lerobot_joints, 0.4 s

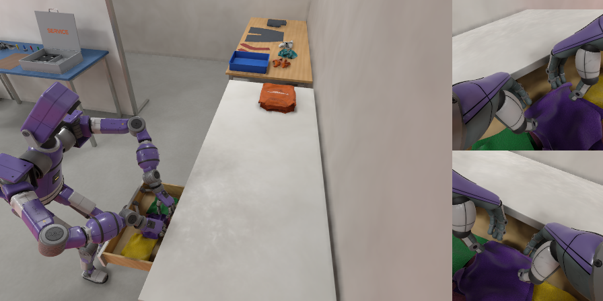R joints 102 36 -99 89 -129 41 -109, 575 -62 747, -13 28 -95, 99 11 -10, 30, tips 15 24 124, 21 69 125, 4 69 125, -13 70 122. L joints 116 27 -121 88 52 -29 86, 575 30 748, -13 -28 -95, -98 16 9, 30, tips 16 -24 124, 21 -69 125, 4 -69 125, -13 -69 122. Torso joints 373. Base. Camera 1045 -749 1956, -13 74 -66, 98 19 2
{"right_j1.pos": 101.8, "right_j2.pos": 36.0, "right_j3.pos": -98.9, "right_j4.pos": 89.2, "right_j5.pos": -128.7, "right_j6.pos": 40.9, "right_j7.pos": -109.2, "right_grip.pos": 31, "right_thumb_x.pos": 14.9, "right_thumb_y.pos": 24.4, "right_thumb_z.pos": 124.1, "right_index_x.pos": 20.9, "right_index_y.pos": 69.4, "right_index_z.pos": 125.1, "right_middle_x.pos": 4.1, "right_middle_y.pos": 69.3, "right_middle_z.pos": 125.1, "right_ring_x.pos": -12.6, "right_ring_y.pos": 69.6, "right_ring_z.pos": 121.7, "left_j1.pos": 116.2, "left_j2.pos": 27.3, "left_j3.pos": -121.4, "left_j4.pos": 87.5, "left_j5.pos": 51.9, "left_j6.pos": -29.1, "left_j7.pos": 86.3, "left_grip.pos": 31, "left_thumb_x.pos": 15.5, "left_thumb_y.pos": -23.9, "left_thumb_z.pos": 124.2, "left_index_x.pos": 20.6, "left_index_y.pos": -69.0, "left_index_z.pos": 125.1, "left_middle_x.pos": 4.2, "left_middle_y.pos": -69.0, "left_middle_z.pos": 125.1, "left_ring_x.pos": -12.7, "left_ring_y.pos": -69.4, "left_ring_z.pos": 121.7, "t1.pos": 372.7, "forward.pos": 0.0, "left.pos": 0.0, "turn_left.pos": 0.0}

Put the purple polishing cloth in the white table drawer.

{"right_j1.pos": 104.9, "right_j2.pos": 38.1, "right_j3.pos": -97.9, "right_j4.pos": 94.0, "right_j5.pos": -126.3, "right_j6.pos": 44.3, "right_j7.pos": -109.6, "right_grip.pos": 31, "right_thumb_x.pos": 14.8, "right_thumb_y.pos": 23.6, "right_thumb_z.pos": 124.7, "right_index_x.pos": 20.8, "right_index_y.pos": 69.9, "right_index_z.pos": 125.5, "right_middle_x.pos": 4.0, "right_middle_y.pos": 70.1, "right_middle_z.pos": 124.9, "right_ring_x.pos": -12.4, "right_ring_y.pos": 69.3, "right_ring_z.pos": 121.8, "left_j1.pos": 120.5, "left_j2.pos": 29.2, "left_j3.pos": -121.1, "left_j4.pos": 92.5, "left_j5.pos": 54.5, "left_j6.pos": -31.8, "left_j7.pos": 85.8, "left_grip.pos": 31, "left_thumb_x.pos": 15.4, "left_thumb_y.pos": -23.3, "left_thumb_z.pos": 124.4, "left_index_x.pos": 20.5, "left_index_y.pos": -69.0, "left_index_z.pos": 125.0, "left_middle_x.pos": 4.1, "left_middle_y.pos": -69.9, "left_middle_z.pos": 125.6, "left_ring_x.pos": -12.8, "left_ring_y.pos": -69.6, "left_ring_z.pos": 121.8, "t1.pos": 372.0, "forward.pos": 0.3, "left.pos": 0.1, "turn_left.pos": 0.0}
